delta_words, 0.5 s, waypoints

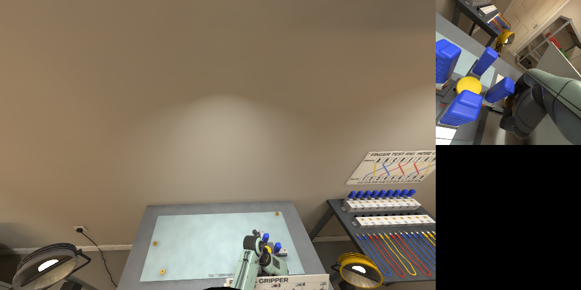R 266 961 236, -3 99 -13, 97 0 -24, 9, tips 21 36 129, 24 74 131, 8 54 84, -13 50 75. Base. Camera 1071, 0 60 80, 100 0 0

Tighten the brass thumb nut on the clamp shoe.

R right 1 away 1 tipaway 0 close 1t487501499i513499499m500500500r500500499 B500500500
